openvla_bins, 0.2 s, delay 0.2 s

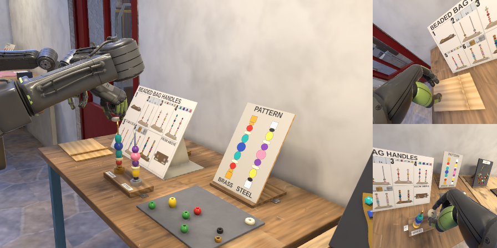R -233 -25 1202, -2 84 54, 100 2 1, 11, tips 15 27 124, 15 64 126, 6 44 70, -10 40 62, -22 39 56. L -444 -76 1477, -1 96 28, -60 22 -77, 25, tips 15 -27 125, 23 -67 125, 6 -66 126, -10 -40 66, -21 -39 60. Base. Camera 547, 2 -96 -27

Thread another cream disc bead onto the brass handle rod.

128 128 128 128 128 128 0 128 128 128 128 128 128 128 128 128 128 128 128 128 128 128 128 128 128 128 128 128 66 128 128 128 128 128 128 128 128 128 128 128 128 128 128 128 128 128 128
